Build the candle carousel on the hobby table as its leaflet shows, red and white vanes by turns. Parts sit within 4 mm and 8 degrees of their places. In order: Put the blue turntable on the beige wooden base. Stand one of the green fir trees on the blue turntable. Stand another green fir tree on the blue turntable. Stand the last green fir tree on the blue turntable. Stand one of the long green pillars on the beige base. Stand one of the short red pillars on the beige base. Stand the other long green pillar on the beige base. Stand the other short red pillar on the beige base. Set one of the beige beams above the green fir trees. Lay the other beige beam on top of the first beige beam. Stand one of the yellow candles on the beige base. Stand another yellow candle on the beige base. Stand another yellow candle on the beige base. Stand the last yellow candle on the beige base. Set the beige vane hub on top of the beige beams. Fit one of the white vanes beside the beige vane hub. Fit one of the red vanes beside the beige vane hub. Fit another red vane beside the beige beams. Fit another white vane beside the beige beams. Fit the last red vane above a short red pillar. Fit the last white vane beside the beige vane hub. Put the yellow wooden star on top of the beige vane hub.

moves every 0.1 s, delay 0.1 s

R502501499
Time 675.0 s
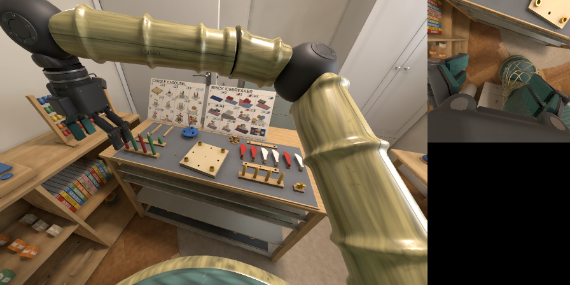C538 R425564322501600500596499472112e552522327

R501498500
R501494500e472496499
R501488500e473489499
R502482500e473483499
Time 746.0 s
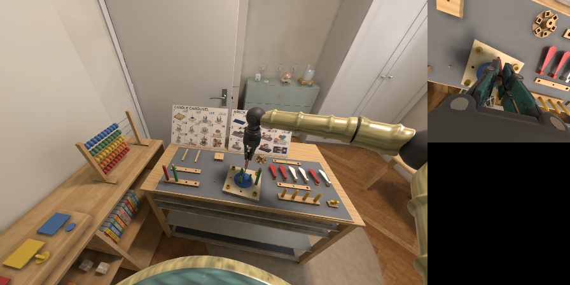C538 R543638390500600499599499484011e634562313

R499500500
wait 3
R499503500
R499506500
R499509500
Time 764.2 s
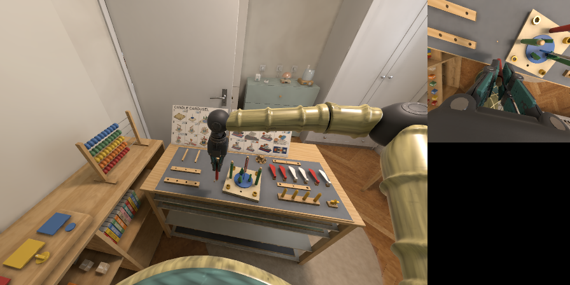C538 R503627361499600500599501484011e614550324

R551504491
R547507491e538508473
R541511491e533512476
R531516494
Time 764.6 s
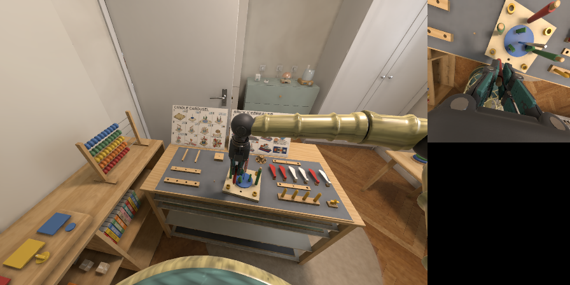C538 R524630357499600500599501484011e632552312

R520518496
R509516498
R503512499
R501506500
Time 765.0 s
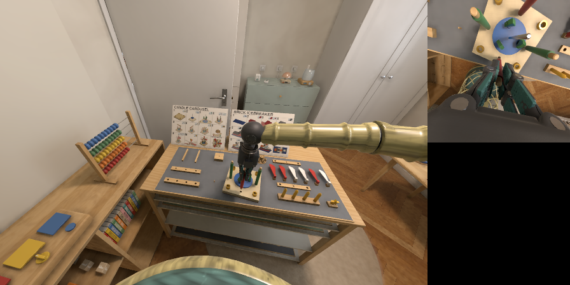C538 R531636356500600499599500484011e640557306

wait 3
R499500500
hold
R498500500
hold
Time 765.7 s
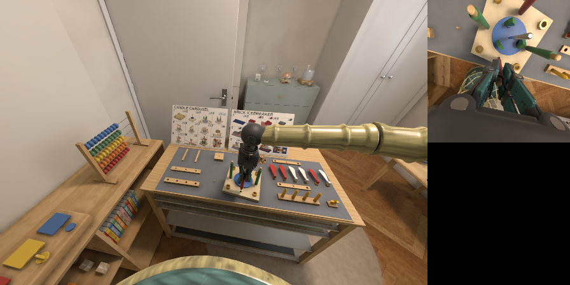C538 R532638356500600499599500484011e640557307

hold
hold
R500503500
R500507500499500499500
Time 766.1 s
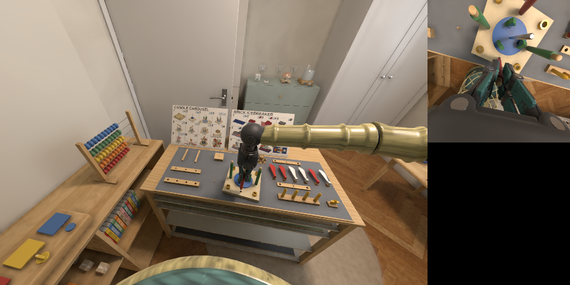C538 R531638356500600499599500484011e639557307

R500510500
R500510500
R500509499
R500507499
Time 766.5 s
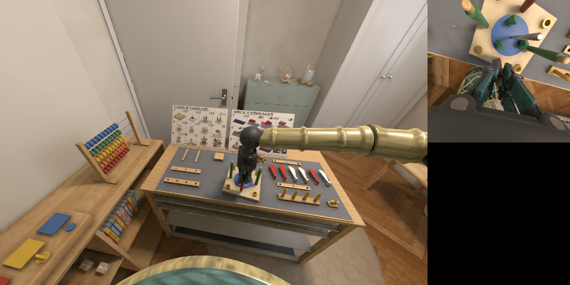C538 R532642356501600498599499484011e639559308

R499506500
R499507500
R500506500
R500505500
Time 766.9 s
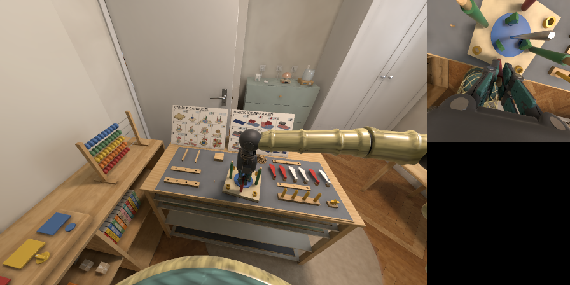C538 R531645356501600499599499484011e639560308

R500503500
hold
hold
R500501500500500500514
hold
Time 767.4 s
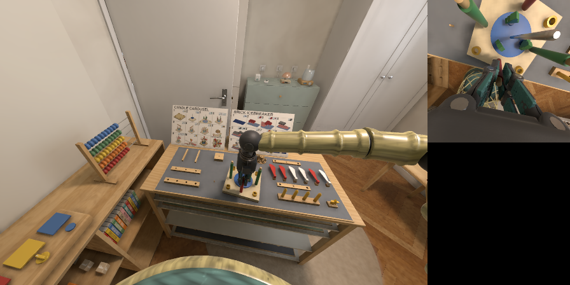C538 R532646356501600499599499484011e639561309

hold
R499500500
R499494500
R500484500
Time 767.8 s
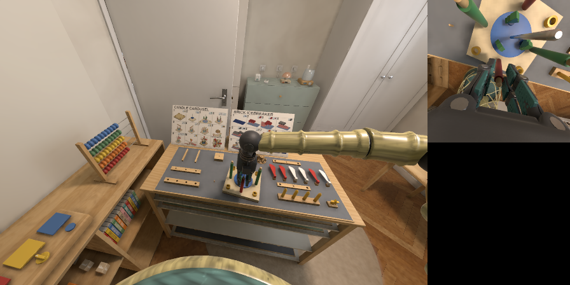C538 R532646356501600499599499484025e639561309

R500470499500501500500e502488495
R501458499500503500500
R505455498500506500500
R512460496500510500500
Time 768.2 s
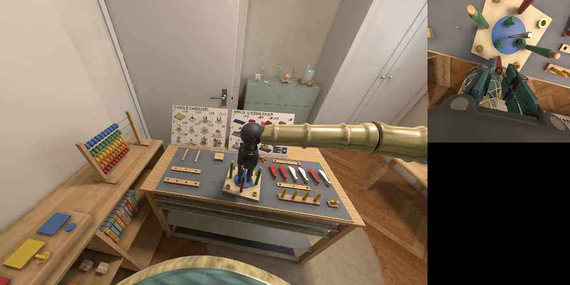C538 R532634355501600499598499482025e639556306

R523474492500514500500
R533490489500517500500
R542505490500520500529
R547515494500525500500e530511466
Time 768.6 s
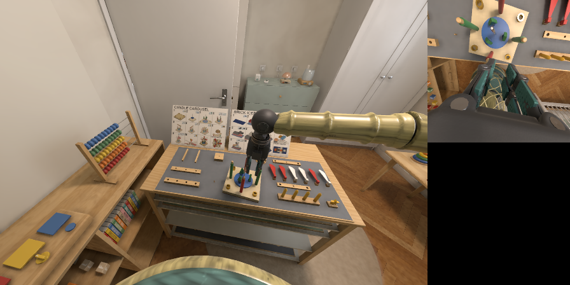C538 R541623353500600499593499463025e647549297

R550520499499528500500e530516466
R551521505500530500500e524514469
R550521509500532500500e520512472
R549520512500532499500e518513475
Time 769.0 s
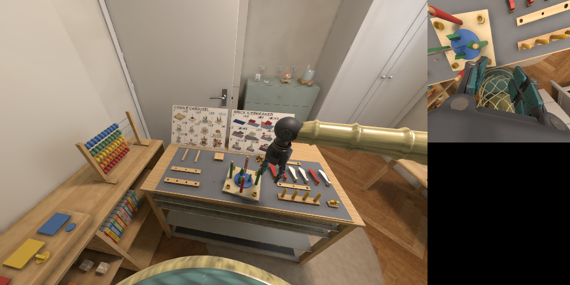C538 R562630352499600499570500429054e659554282

R549521514500531499500
R549521516500531499500
R547523517501529500500
R545525517501527500500
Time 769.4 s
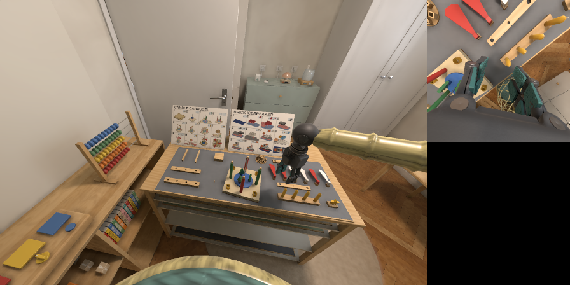C538 R584640358500600499530499404054e666560272

R541529516500523499500
R535531514500519499500
R526532510501515499500e503516498
R516530506501510499500e502516500
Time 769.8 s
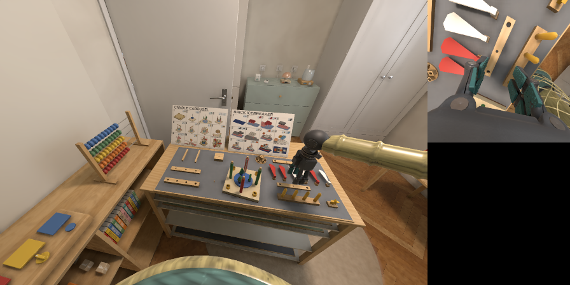C538 R600650364499600499497499400054e668565268

R508524503501505499500
R502517502
R499510501500500500500
R499504500
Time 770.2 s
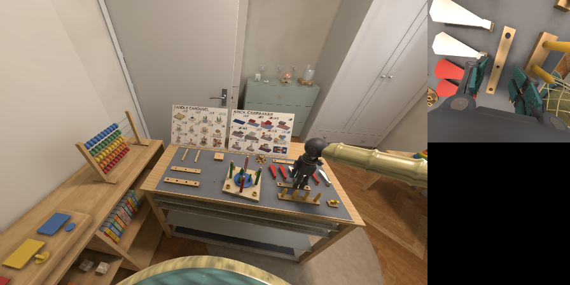C538 R607663367500600500484500401054e669570269

hold
hold
hold
hold
R499505500501500500475
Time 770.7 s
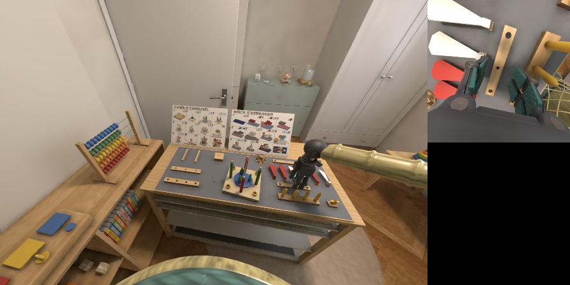C538 R607664367500600500484500401054e669571269

R499510501
R499513501
R499513501
R500512500
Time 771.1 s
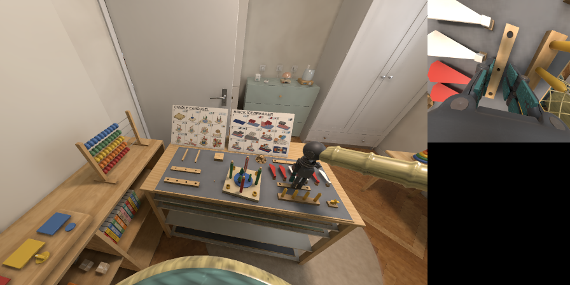C538 R607668367500600500484500401029e669572270

R500510500
R500507500
R499504500
hold
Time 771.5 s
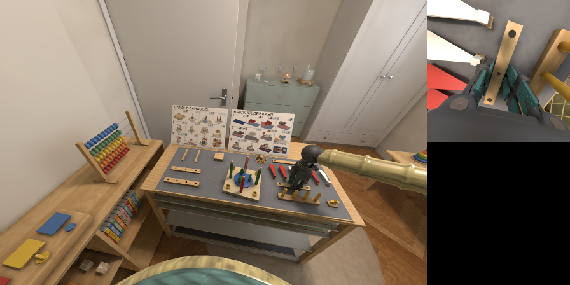C538 R607672367500600500484500401029e668574271

R500500500
R500500500500500499484
hold
hold
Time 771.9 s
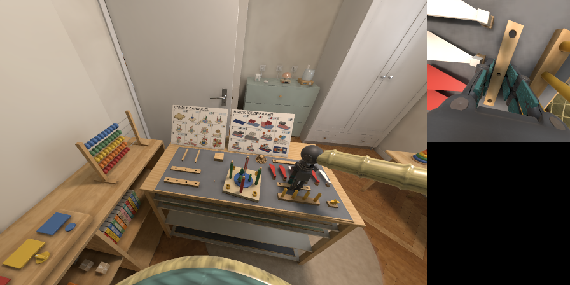C538 R607673367500600500484500401028e668574271

hold
hold
hold
R500491500
R499480500500499500500
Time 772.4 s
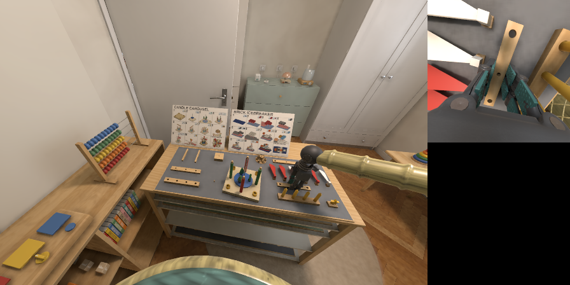C538 R607672367500600500484500401023e668574271

R497466500500494500500e502489494
R494457500500489500500e502486493
R487453501500484500500e499482498
R477455501499480500500e494482507
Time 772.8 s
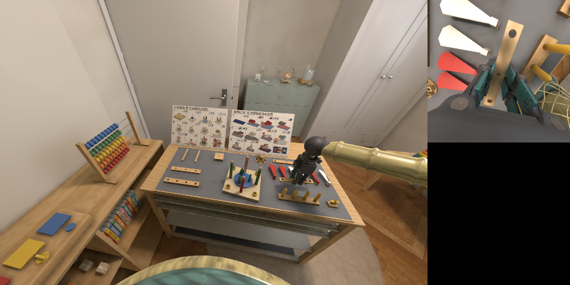C538 R606657367500600501496501400023e669569269

R468459503499477500500
R462465504499475500500
R459470504499473500500
R456473503500472500500
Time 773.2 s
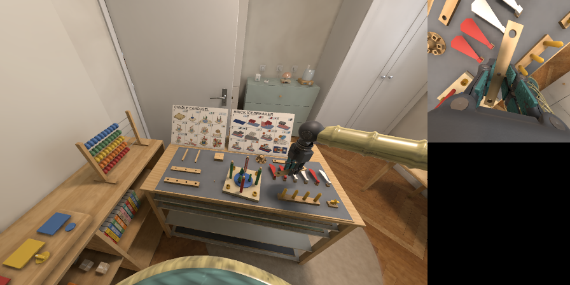C538 R591640368500600500531500405023e665561273

R454476503500471500500
R452478505500471500500e481492528
R452479505499472500500
R453480505499473500500
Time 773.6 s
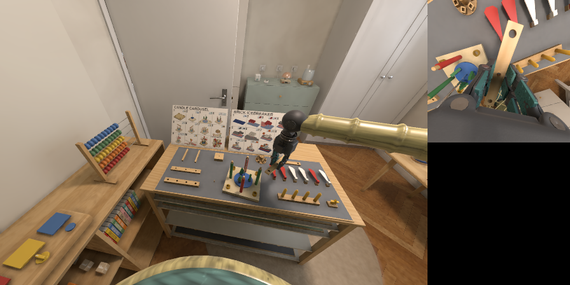C538 R571630370500600500568500427023e658556285

R453480504500475500500
R452481504500477500500
R455484504500481500500
R459488503500486500500e477494523
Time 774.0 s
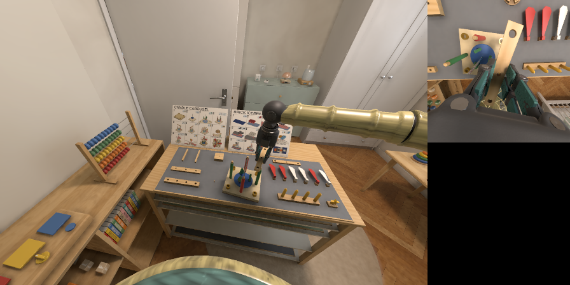C538 R551622372501600499590499457023e647551297

R466495502500490500500e481500520
R474500502500494500500
R485505502
R493508501501499501500
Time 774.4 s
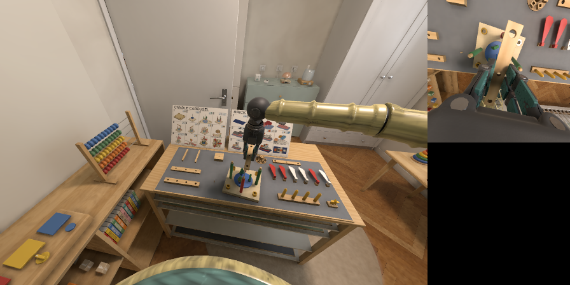C538 R538620373501600499595498469023e638549306

R499506500
R500502500500500500500
hold
hold
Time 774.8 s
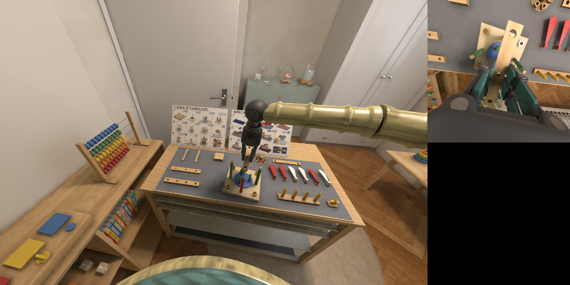C538 R537622373501600500595499469023e637550307

R501501499
R501503499
R500504500
R500505500
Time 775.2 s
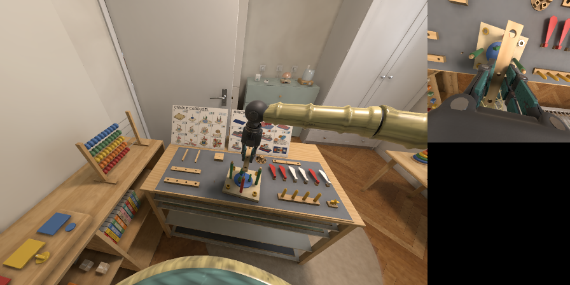C538 R537623373501600500595499469023e637550307

R500506500
R500507500
R500510500
R499512500
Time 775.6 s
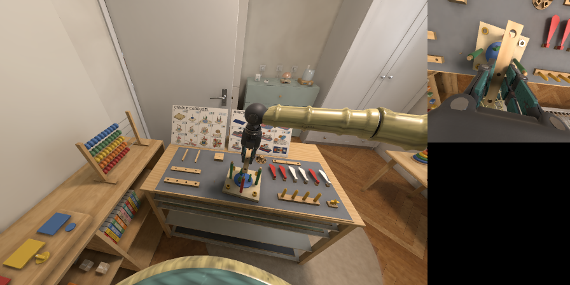C538 R537626373501600500595499469023e637552308

R499512500
R500512500
R500513500
R500512500
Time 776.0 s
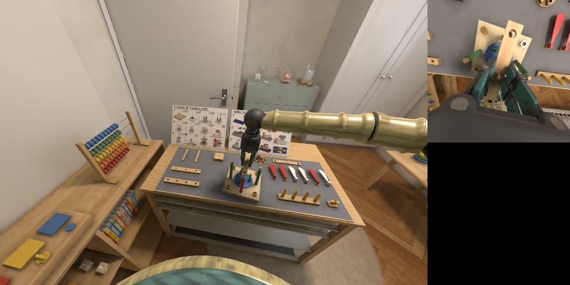C538 R537632373501600500595499469023e637554308

R499510500
R499507500
R499507500
R500508500
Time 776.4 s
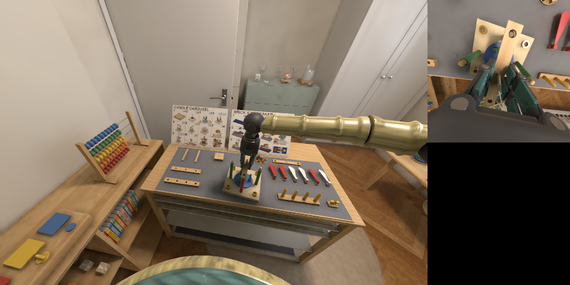C538 R537636373501600500595499469023e637556309

R500509500
R500508499
R500505499
hold
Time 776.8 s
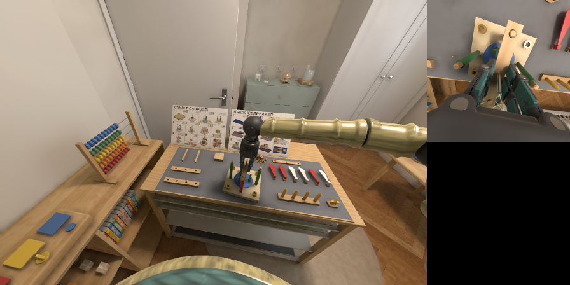C538 R537639373501600500595499469023e637558310

hold
hold
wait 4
R500501500500500500510
R500501500500500500509
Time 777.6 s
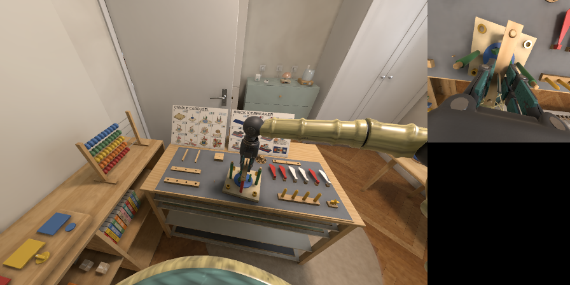C538 R537639373501600500595499469023e637558310

hold
hold
R499495500
R499486500
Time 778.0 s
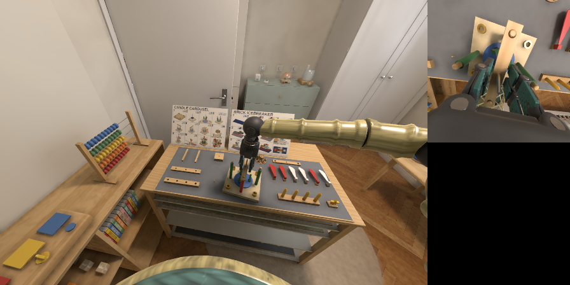C538 R537640373501600500595499469033e637558310

R500474500500502500500
R501463500500505500500e502486494
R504460502500507500500e502484493
R512466506500509500500
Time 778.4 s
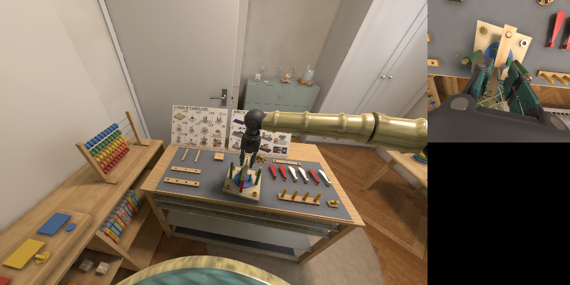C538 R537629373501600500594499466033e637553308

R522477512500511500500
R533490517500514500500
R541502521500517500522
R544512522500520500500
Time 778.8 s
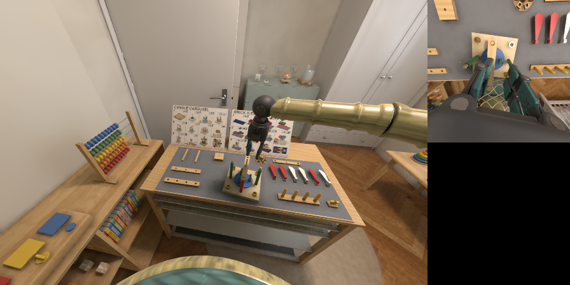C538 R546619378501600500587499451033e640549303

R544518522500522500500
R543521523500523500500
R543522522500524500500
R543523522501525500500e509516495
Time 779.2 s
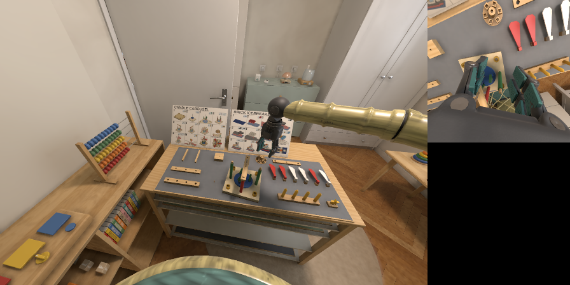C538 R565626387500600499567499426055e646553299

R543523522501525500500
R543523521501525499500
R542523521500524499500
R541524522500523500500
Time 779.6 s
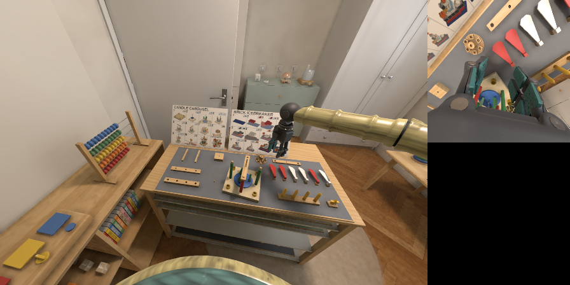C538 R584636397500600499535500406055e649559297

R542525522501521500500
R542526521501520499500
R538527519501517499500
R533528518501514499500
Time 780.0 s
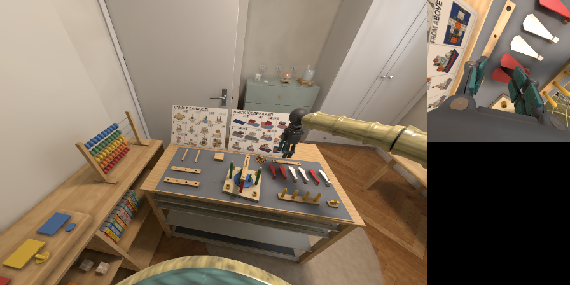C538 R603647406499600499502499400055e649564298

R526529514501511499500
R518526510501507500500
R510522506501504500500
R504516503
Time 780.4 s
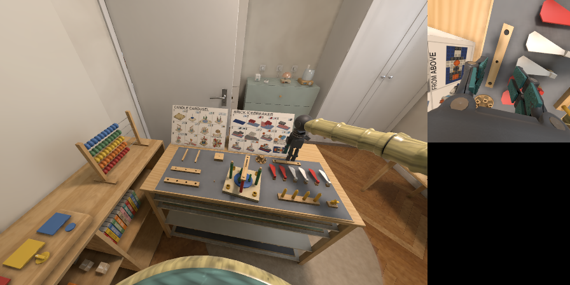C538 R615659413500600500485500401055e648571300

R500510501
R499504500
hold
hold
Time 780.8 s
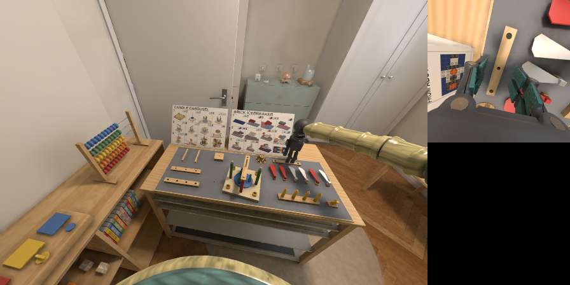C538 R616664414500600500484500401055e648574301

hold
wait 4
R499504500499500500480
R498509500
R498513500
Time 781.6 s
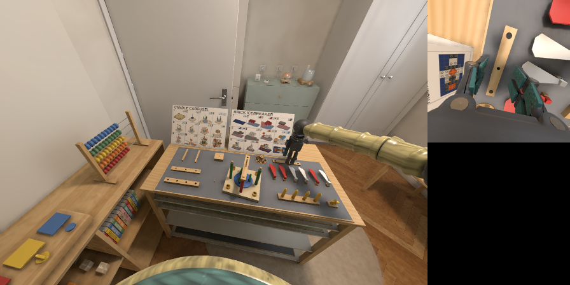C538 R616665414500600500484500401050e648574302

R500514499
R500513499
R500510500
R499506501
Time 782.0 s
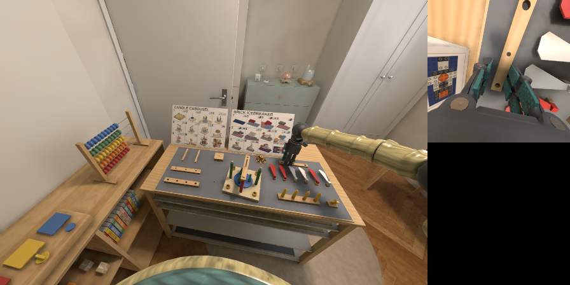C538 R616671413500600499484499401035e647577303

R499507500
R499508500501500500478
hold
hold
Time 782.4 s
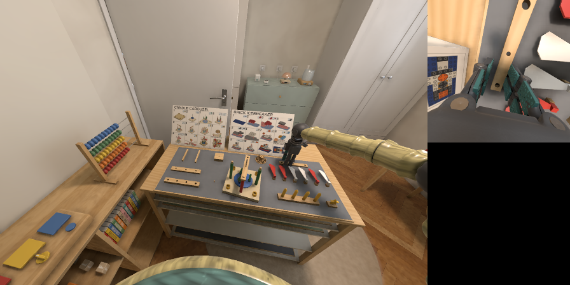C538 R616671413500600499484499401027e647577303

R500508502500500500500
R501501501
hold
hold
